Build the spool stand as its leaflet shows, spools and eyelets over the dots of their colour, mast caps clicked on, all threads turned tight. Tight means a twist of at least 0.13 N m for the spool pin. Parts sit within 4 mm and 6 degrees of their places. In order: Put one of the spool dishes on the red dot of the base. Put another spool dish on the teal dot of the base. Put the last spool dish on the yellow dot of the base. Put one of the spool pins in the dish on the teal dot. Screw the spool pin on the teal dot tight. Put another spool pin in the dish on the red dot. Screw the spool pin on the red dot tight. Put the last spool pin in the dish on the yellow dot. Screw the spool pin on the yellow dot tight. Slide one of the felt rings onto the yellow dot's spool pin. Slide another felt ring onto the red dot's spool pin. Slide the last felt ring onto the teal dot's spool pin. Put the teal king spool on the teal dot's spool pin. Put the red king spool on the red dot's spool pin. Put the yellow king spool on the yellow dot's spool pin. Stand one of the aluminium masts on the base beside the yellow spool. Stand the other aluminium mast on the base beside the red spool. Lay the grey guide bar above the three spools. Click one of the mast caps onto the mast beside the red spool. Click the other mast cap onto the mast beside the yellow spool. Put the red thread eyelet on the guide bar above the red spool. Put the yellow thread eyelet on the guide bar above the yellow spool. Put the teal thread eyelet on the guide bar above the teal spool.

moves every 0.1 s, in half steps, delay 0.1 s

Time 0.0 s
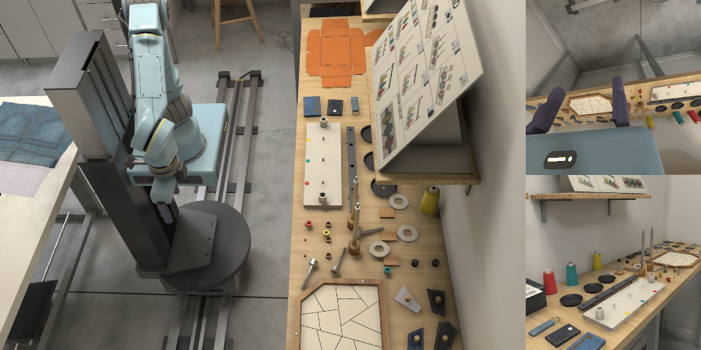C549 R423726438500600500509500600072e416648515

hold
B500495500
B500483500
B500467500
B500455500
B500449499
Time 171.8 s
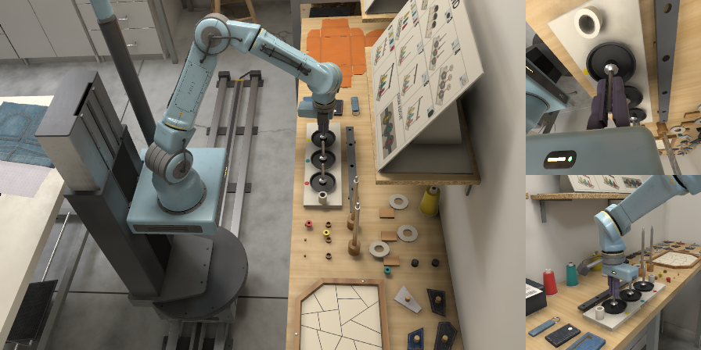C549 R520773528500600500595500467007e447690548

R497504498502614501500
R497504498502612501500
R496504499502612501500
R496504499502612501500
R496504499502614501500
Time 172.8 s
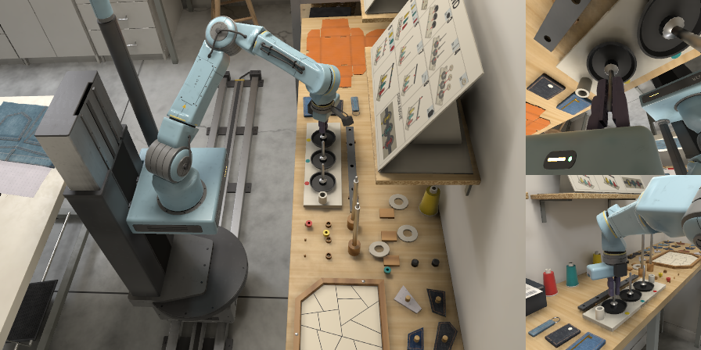C549 R518773528500600500447500415007e450710572

R497504501502500501510
R497504501502500501507
hold
hold
R500500500501498498500
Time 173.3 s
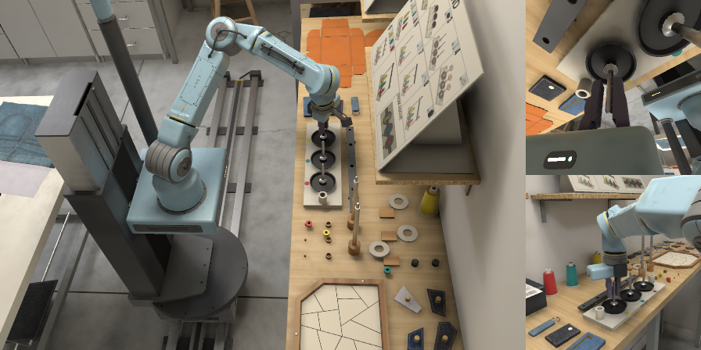C549 R518774528500600500446500416014e450710572

R501500498501476498500
R502500494500444500500
R504498493500416500500
R504498498500396500500
R504498501501390498500
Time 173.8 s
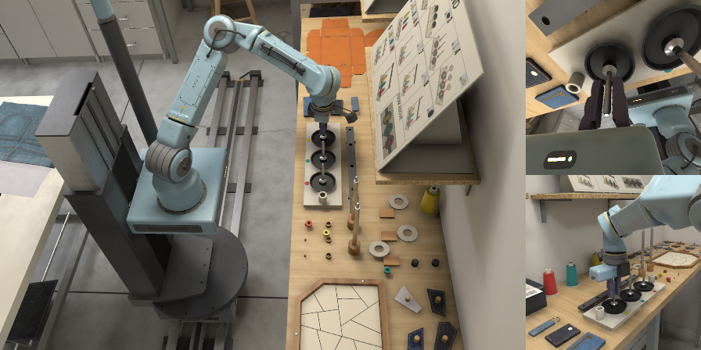C549 R519774527500600501481501402014e449704567

R506500502501390498500
R506500502499388497500
R507498504499390497500
R504498505500388500500
R504500505500388500500
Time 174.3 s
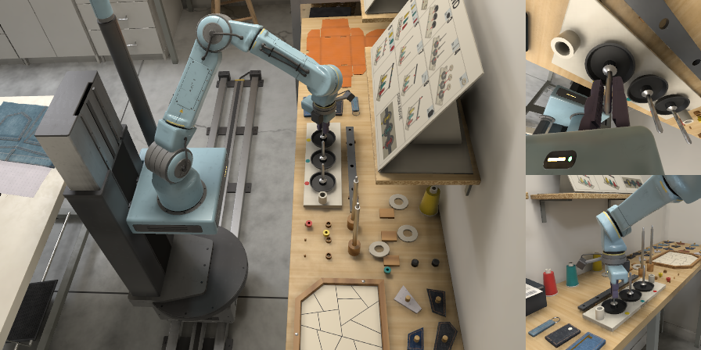C549 R520774527500600501576500435014e447692552

R501500506500388500500e498482460
R500498507499388497500
R500500507499390497500
R497500505500388500500
R497500505500388500500
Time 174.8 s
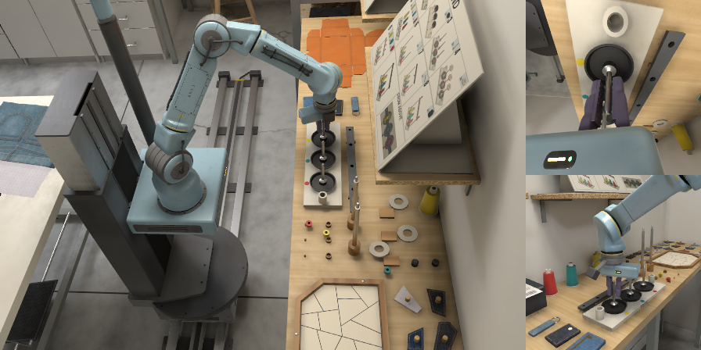C549 R520774529500600501594499535014e447687540

R495498504498388499500
R493500503498390499500
R493500503500388500500
R496500499501388498500
R494500498501388498500e497492476
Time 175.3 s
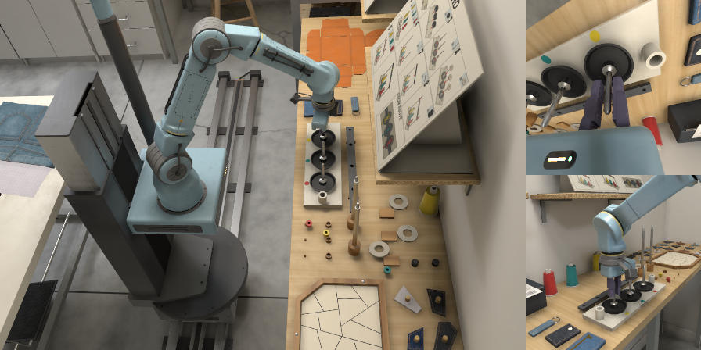C549 R519774530500600501516500599014e447684530

R494500498498390499500
R494500498498390499500
R496500495500390500500
R496500495501392498500
R498500496501392498500
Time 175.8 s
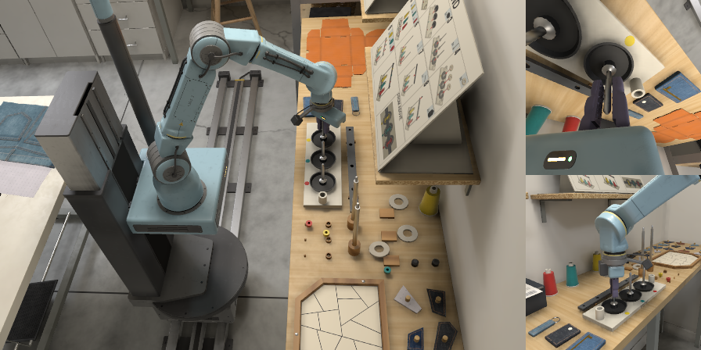C549 R518774529499600501422499562014e447682522

R497498493499392497500
R500500493498394499500
R502500494500392500500
R503500495500406500500
R504500498500430500500
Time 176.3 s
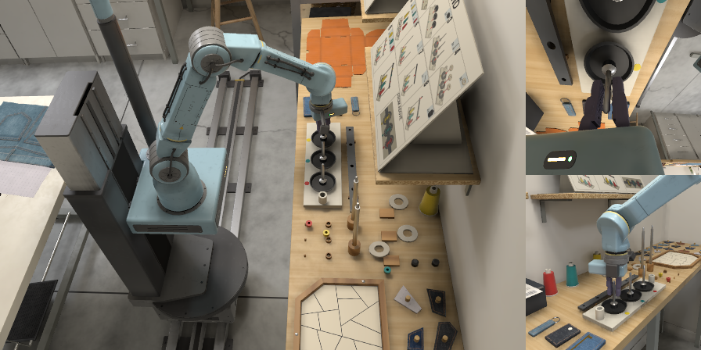C549 R517774528500600501406500466014e448682515

R504500501500456500486
R503502502500480500500
R500500500
hold
hold
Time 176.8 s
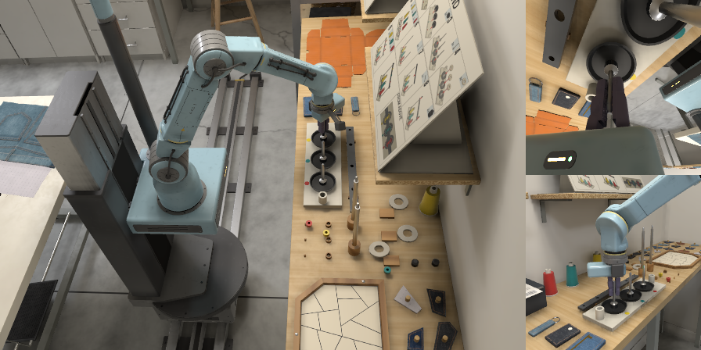C549 R518774528500600500425500434007e449682513

hold
R497500501501516498500
R497500501501546498500
R496500502500576500500e493498522
R498500503502596501500
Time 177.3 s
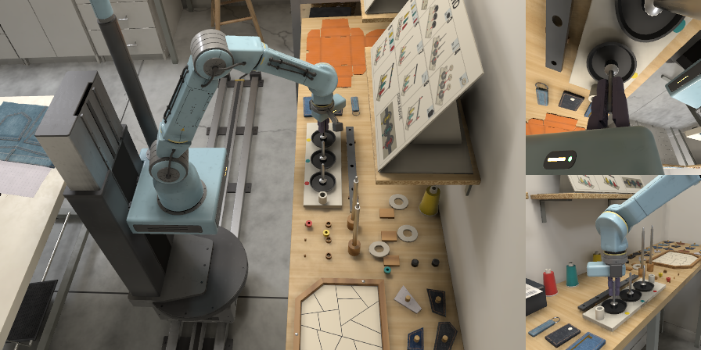C549 R518774528500600500416500446007e449682513

R498500503502606501500
R498500503500610500500
R499500504502610501500
R499500504502608501500
R501500503502608501500e496502531
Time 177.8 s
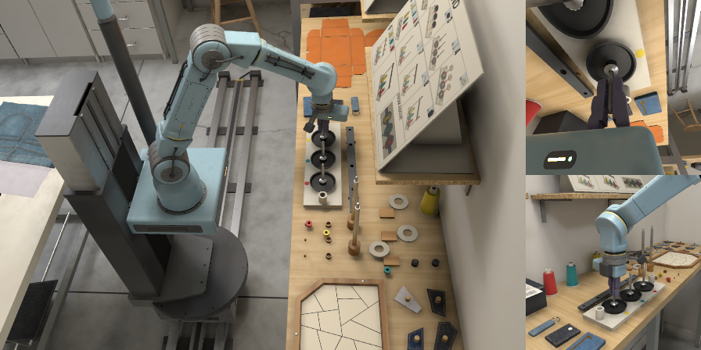C549 R518774529500600500407500538007e447682520

R502500504502610501500
R502500504502612501500
R503500502502610501500
R503500502502612501500
R504502501502612501500
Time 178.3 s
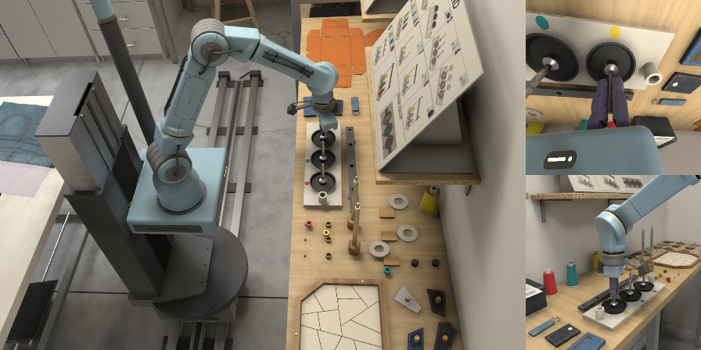C549 R519774529500600500486500599007e447683528

R503502499502612501500
R503502499503614502500e502512537
R504502498503612502500
R502502497503610502500
R502502497503612502500
